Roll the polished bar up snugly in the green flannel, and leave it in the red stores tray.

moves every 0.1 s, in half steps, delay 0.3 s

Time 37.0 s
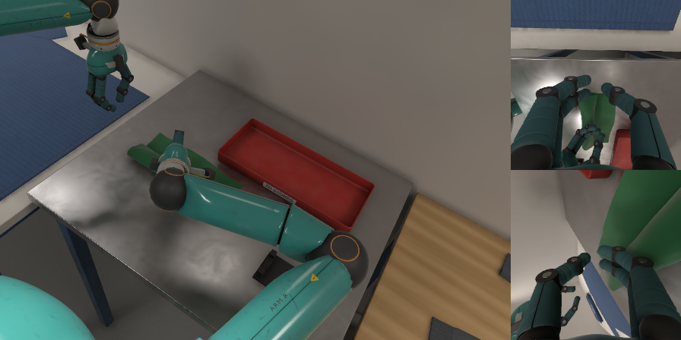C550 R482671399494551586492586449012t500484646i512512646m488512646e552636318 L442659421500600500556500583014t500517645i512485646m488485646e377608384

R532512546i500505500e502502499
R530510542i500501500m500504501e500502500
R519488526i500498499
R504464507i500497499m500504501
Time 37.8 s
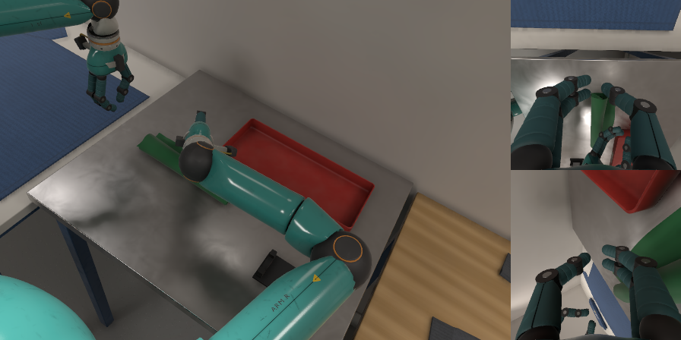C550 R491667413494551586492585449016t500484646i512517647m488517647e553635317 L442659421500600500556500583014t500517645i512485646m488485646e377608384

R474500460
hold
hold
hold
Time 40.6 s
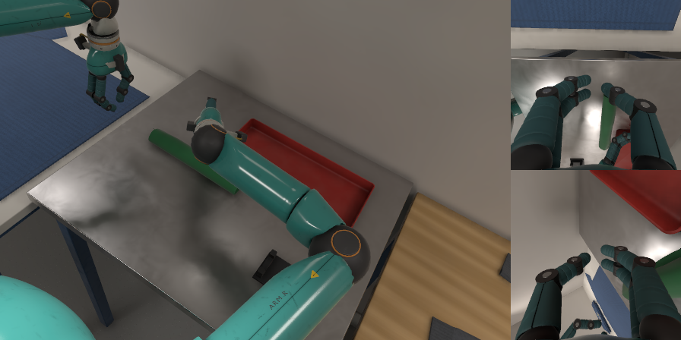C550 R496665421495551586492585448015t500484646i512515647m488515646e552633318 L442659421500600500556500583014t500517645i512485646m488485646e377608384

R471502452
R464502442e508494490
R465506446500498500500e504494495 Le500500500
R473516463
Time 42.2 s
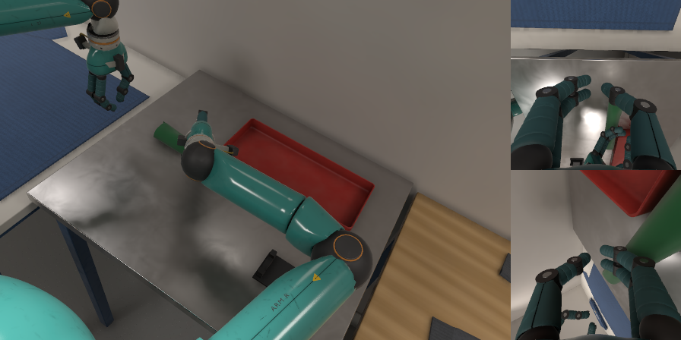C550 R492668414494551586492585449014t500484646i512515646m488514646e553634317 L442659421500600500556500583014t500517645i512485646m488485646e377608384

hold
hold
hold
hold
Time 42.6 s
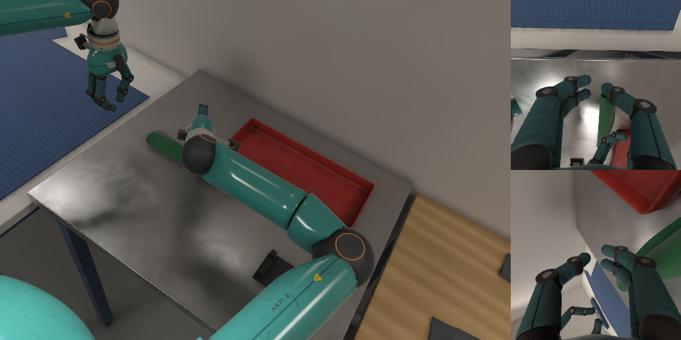C550 R492665415494551586492585449015t500484646i512516647m488514646e553632317 L442659421500600500556500583014t500517645i512485646m488485646e377608384

hold
hold
hold
R482502473
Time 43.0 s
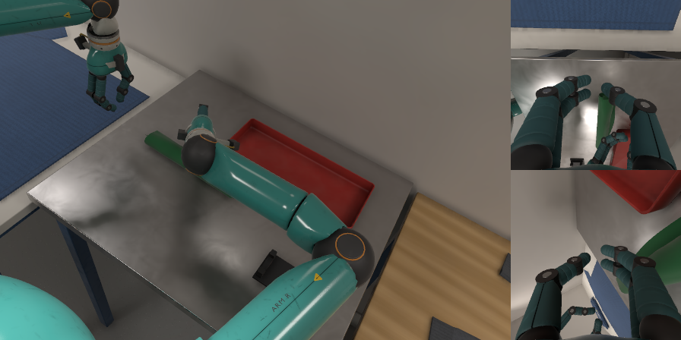C550 R492665415494551586492586449014t500484646i512515647m488514646e553632317 L442659421500600500556500583014t500517645i512485646m488485646e377608384

R466506448
R467518450e498502501
R479526471e496508505
R490524488
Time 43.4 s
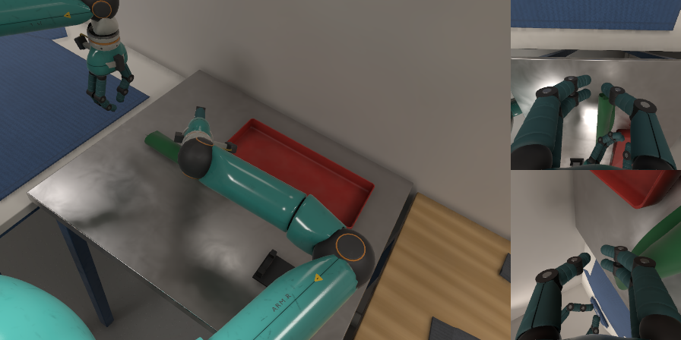C550 R490665411493551586492585449014t500484646i512515647m488514646e553632317 L442659421500600500556500583014t500517645i512485646m488485646e377608384

R499520498499500498500
R509508513
R516506525
R520506530i500503501
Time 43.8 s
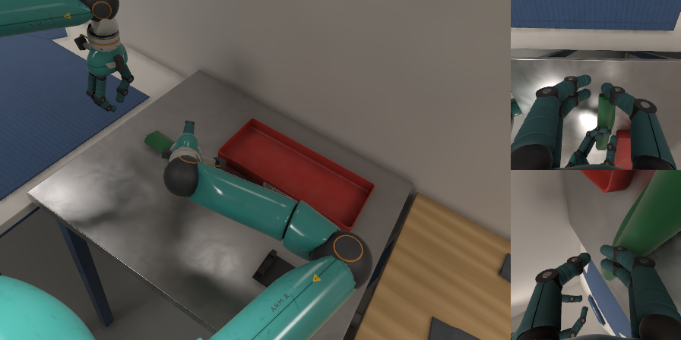C550 R486669405494551586492586449014t500484646i512514646m488514646e553635317 L442659421500600500556500583014t500517645i512485646m488485646e377608384

R520506530i500504501
R513500520i500505501
R507492510i500505501
R503476505i500505501e499478498
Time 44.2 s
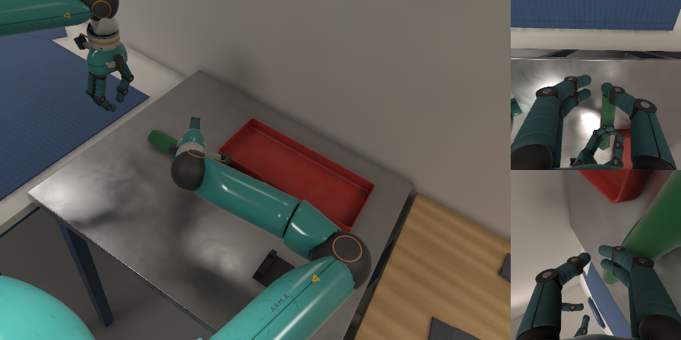C550 R489670410494551586493586449013t500484646i512512646m488514646e553635317 L442659421500600500556500583014t500517645i512485646m488485646e377608384

R503462505i500502501
R502470503i500499500
hold
hold
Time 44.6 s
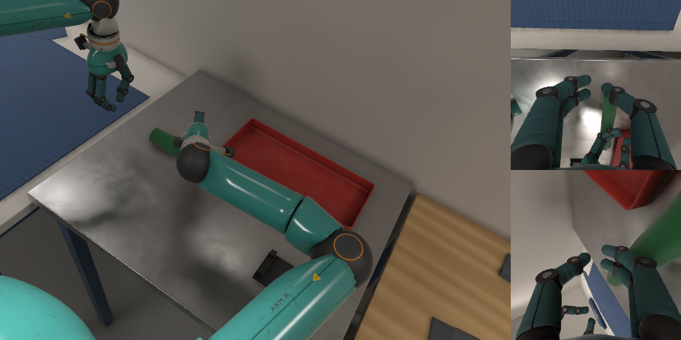C550 R491667412494551586492586449015t500484646i512517647m488514646e553634317 L442659421500600500556500583014t500517645i512485646m488485646e377608384

hold
hold
R506500494488506503500t500496500i500503500m500505500 L517504496t500504500i500495500m500495500
R508500487474512508500t500488500i500512500m500513500 L533508493497500499500t500513500i500487500m500487500
R509498485469514508500t500480500i500520500m500521500 L542510492t500520500i500480500m500479500
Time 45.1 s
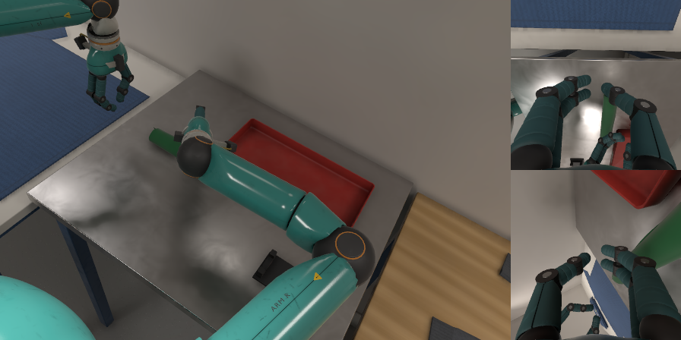C550 R491664413494551586492585449015t500484646i512516647m488514646e553631317 L442659421500600500556500583014t500517645i512485646m488485646e377608384

R509498485469514508500 L542512491497500499500i500483500m500483500
R509500485469512508500 L541512490498500497500
R509500485468512509500 L541510490498500497500
R509498485468514509500 L542510491497500499500
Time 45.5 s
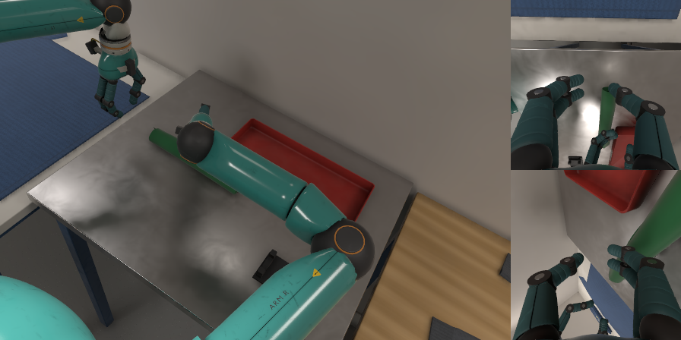C550 R493665410498565576483575436042t500470646i512529647m488529647e551628318 L448660420500600499556501583042t500531646i512471647m488471647e382609384

R509498485469514508500e483480511 L542510491497500499500
R512500485469514508500e483482511 L541510490
R512500485469514508500e483486511 L539510491498500497500
R512502485469512508500 L539512491496500498500
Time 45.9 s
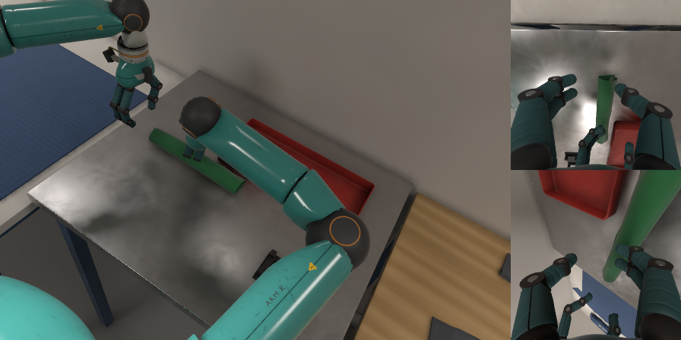C550 R495665406500581559472557423056t500463646i512536647m488536646e548624320 L458663418501600497556502583055t500537646i512464647m488464647e390611385

R510500486469512508500 L542510491
R510500486468514509500 L541510490499500498500
R512500485468514506500 L540512488499500498500
R510502486468512506500 L537516488
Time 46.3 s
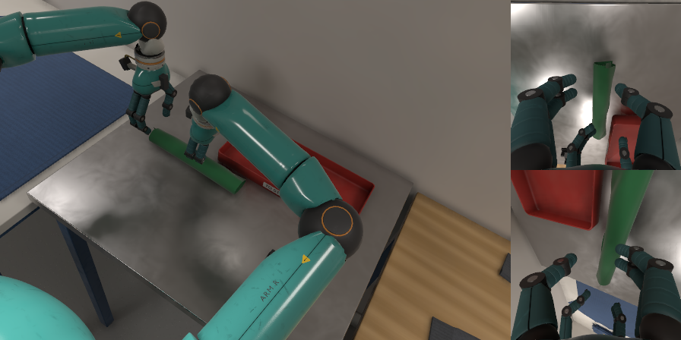C550 R497665402499592540461536415056t500463646i512536647m488536646e545621322 L466665416503600495556503583056t500537646i512464647m488464647e397613385

R508504487469512508500 L537518483499500498500
R505512490469514508500 L533520481
R502520492471514507500 L528524481
R501520494482508505500 L517536489
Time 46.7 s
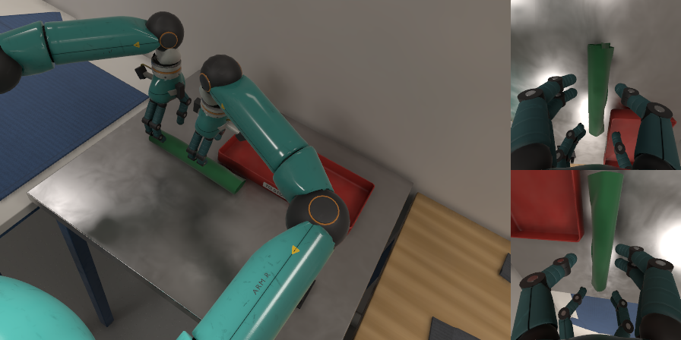C550 R499666399496598517451513414056t500463646i512536647m488536646e541621326 L475668413503600494556503583056t500537646i512464647m488464647e405615384

R502514499 L505548497
R500508500 L500546500
R500506500 L500536500500500500500
L500526500
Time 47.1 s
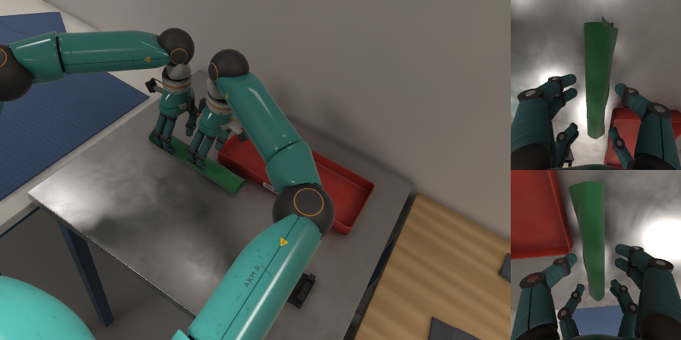C550 R500669397492600501444496417056t500463646i512536647m488536646e536623330 L480675410504600493556503583056t500537646i512464647m488464647e409617383

L502516499
L500508500
hold
hold
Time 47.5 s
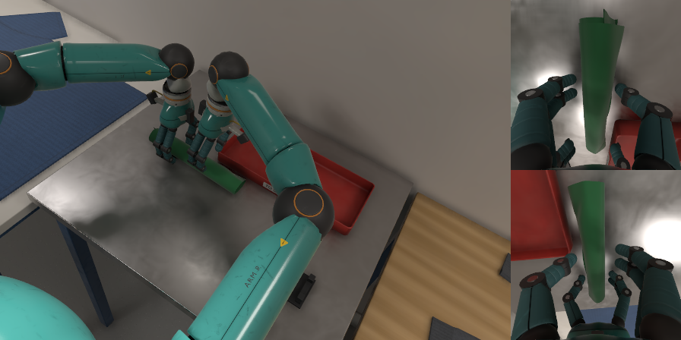C550 R500670397492600501444496417056t500463646i512536647m488536646e536623330 L480682410504600493556503583056t500537646i512464647m488464647e409621385

Lt500492500i500508500m500508500
Lt500488500i500512500m500512500
Lt500488500i500512500m500512500
Li500507500m500507500
Lt500496499i500503499m500503499
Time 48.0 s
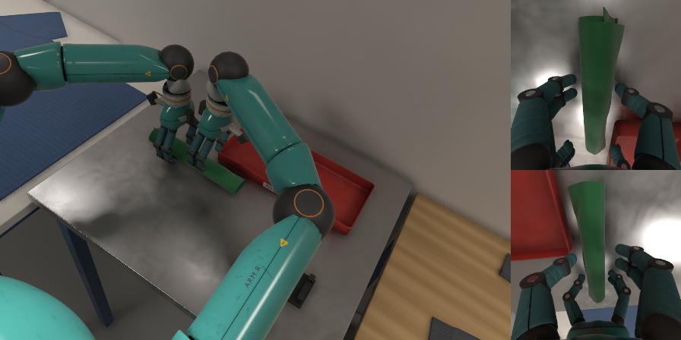C550 R500670397492600501444497417056t500463646i512536647m488536646e536623330 L480682410504600494556503583054t500536645i512465647m488465647e408621385

Lt500493498i500505499m500505499
Lt500491497i500507498m500507498
Lt500492498
hold
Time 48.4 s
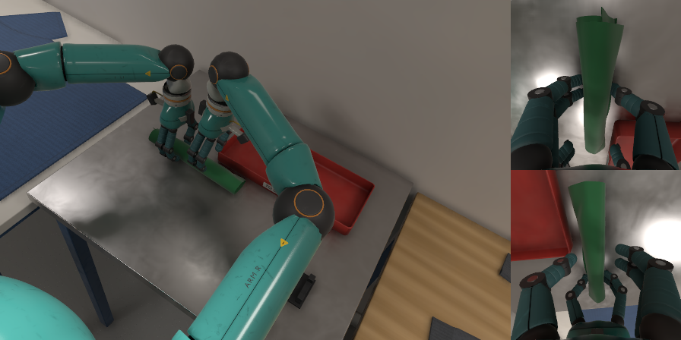C550 R500670397492600501444497417056t500463646i512536647m488536646e536623330 L480682410504600494556503583033t500526645i512476646m488476646e408621385

hold
hold
hold
hold
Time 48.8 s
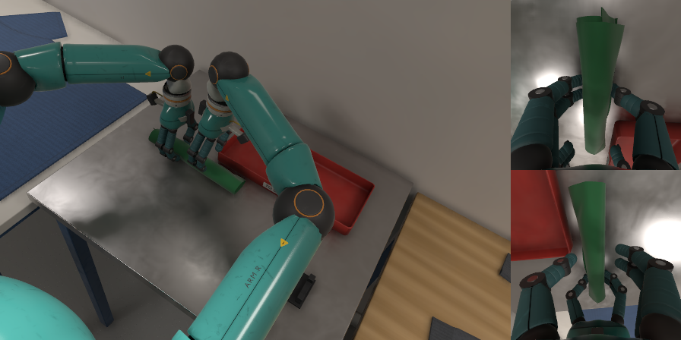C550 R500670397492600501444497417056t500463646i512536647m488536646e536623330 L480682410504600494556503583029t500524644i512478646m488478646e408621385

hold
hold
hold
R495500503 L497502502
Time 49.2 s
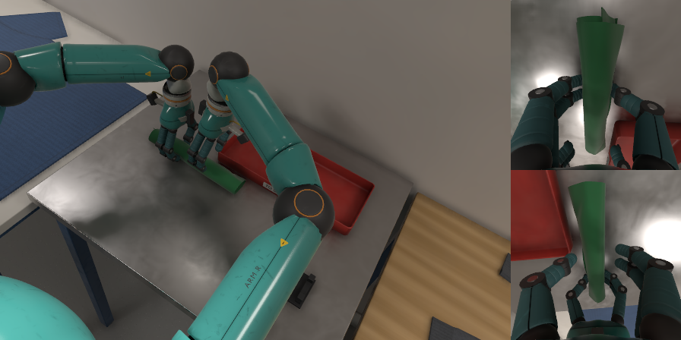C550 R500670397492600501444497417056t500463646i512536647m488536646e536623330 L480682410504600494556503583029t500524644i512478646m488478646e408621385

R491500508 L490500507
R484502513499500498500 L482500512e489492502
R478504517 L475500516
R475510516 L473500518
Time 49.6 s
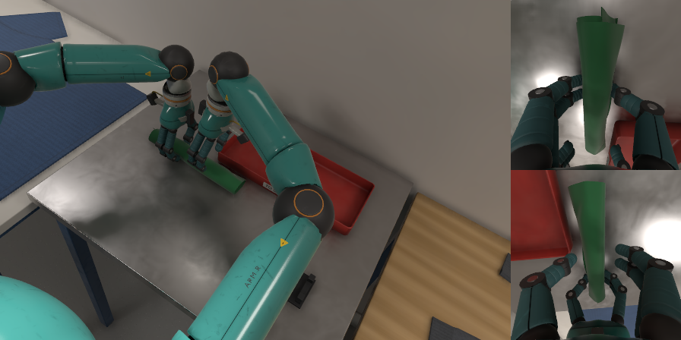C550 R500670397492600501444496417056t500463646i512536647m488536646e536623330 L480682410504600494556503583029t500524644i512477646m488478646e408621385

R480518513 L478500514
R488526508 L487500509
R495536503
R498540501
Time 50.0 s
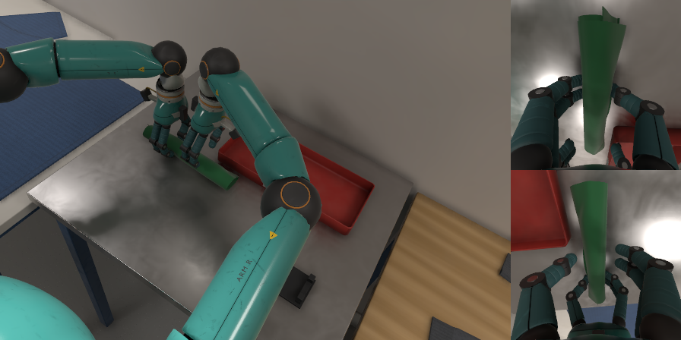C550 R495671400493600501444496417056t500463646i512536647m488536646e531624333 L475682413504600494556503583030t500524645i512477646m488478646e405620385

R500536500 L501502502
R500528500
R500518500 L500502500
R501510502
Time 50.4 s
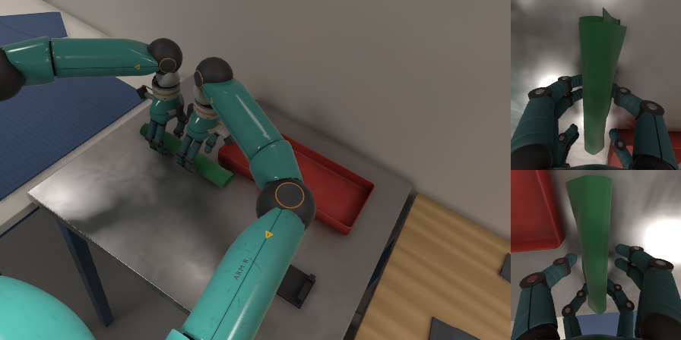C550 R494678401493600501444496417056t500463646i512536647m488536646e530627334 L473682414504600493556503583030t500524645i512477646m488477646e404620386

R500510500
Rt500499500
hold
hold
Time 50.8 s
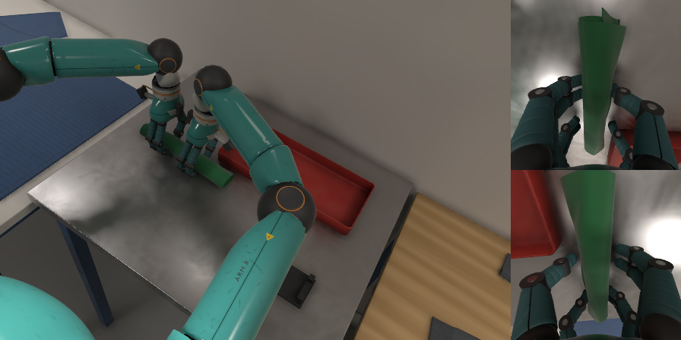C550 R494681401493600502444497417055t500464645i512536647m488536646e531629334 L473682414504600494556503583029t500524645i512477646m488477646e404620386

Rt500498501
hold
hold
hold
hold
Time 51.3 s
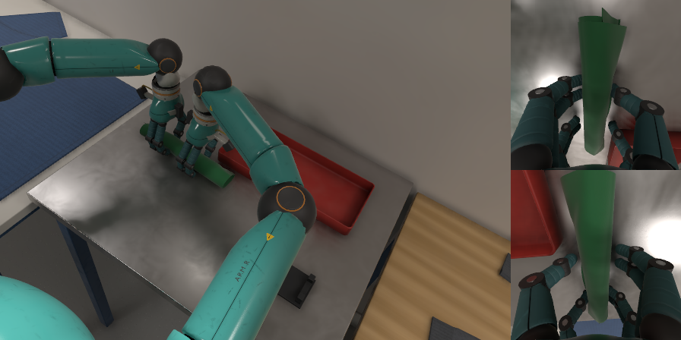C550 R494681401493600502444498417056t500464645i512536647m488536646e531629334 L473682414504600494556503583029t500524645i512477646m488477646e404620386

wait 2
Rt500508500i500491500m500492500 Lt500488496i500510497m500510497
Rt500512500i500488500m500488500 Lt500482494i500514496m500514496
Ri500488500m500488500
Rt500512500i500488500m500488500 Lt500482494i500514496
Rt500504499i500497499m500497499 Lm500514496
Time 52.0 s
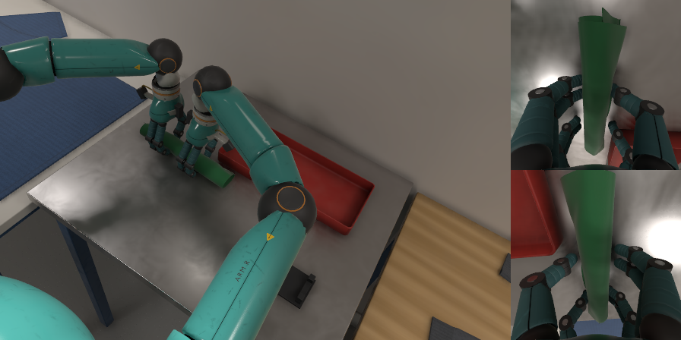C550 R494681401493600502444498417051t500465646i512533647m488533647e531629334 L473682414504600494556503583029t500524645i512478646m488478646e404620386

Rt500512497i500491498m500492498
Rt500519493i500486495m500486495 Lt500482494
Rt500520493i500485495m500485495
Rm500485496
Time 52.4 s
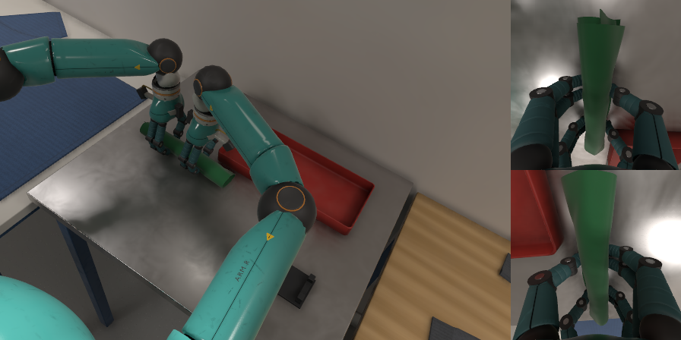C550 R494681401493600502444498417031t500474645i512522646m488523646e531629334 L473682414504600494556503583027t500523644i512479646m488478646e404621386

hold
Rm500486496 Li500514495m500515495
hold
hold
hold
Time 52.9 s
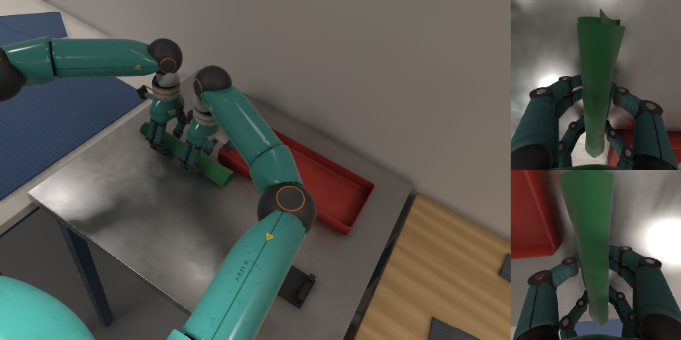C550 R494682401493600502444497417027t500477644i512520646m488522646e531629334 L473682414504600494556503583027t500522644i512478646m488478646e404620386

hold
R500478500 L500476500
R500450500 L500450500
R500430500 L500432500
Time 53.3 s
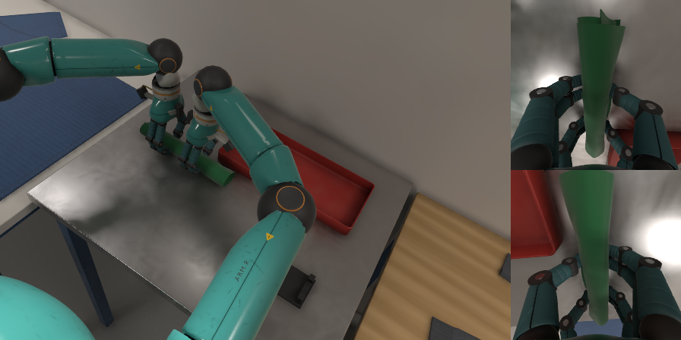C550 R494682401493600502444497417027t500477644i512520646m488521646e531629334 L473682414504600494556503583027t500522644i512478646m488478646e404620386

R499430498 L499432498
R499432498 L500434500
R500438500 L502438499
R500460500 L502460499
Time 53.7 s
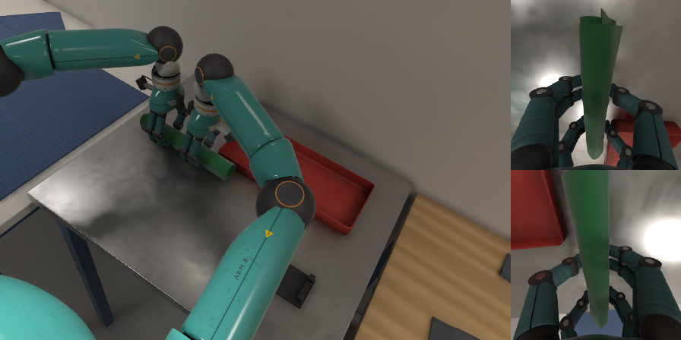C550 R494673401493600501444497417027t500478644i512520646m488522646e530625334 L474674414504600493556503583026t500522645i512479646m488478646e404617385

hold
hold
L500500500
R499498498
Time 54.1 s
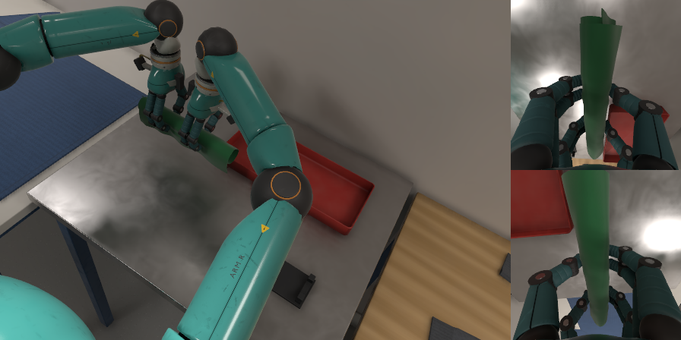C550 R494661401493600501444497417027t500477644i512520646m488522646e527619334 L474662414504600493556503583027t500522645i512478646m488478646e406612383

hold
hold
hold
hold
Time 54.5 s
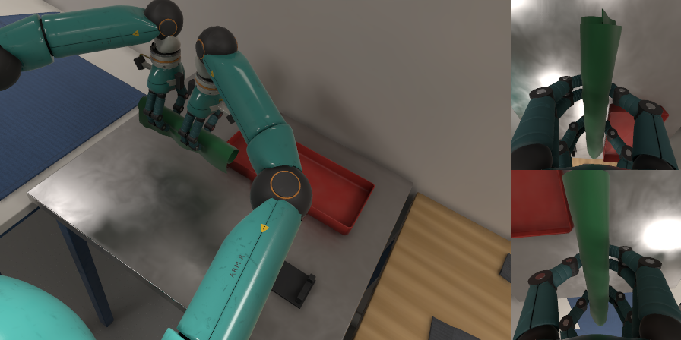C550 R494661401493600501444496417027t500477644i512520646m488522646e527619334 L474662414504600493556503583027t500522645i512478646m488478646e406612383

B502499498
B503498495
B504497492
B506497489
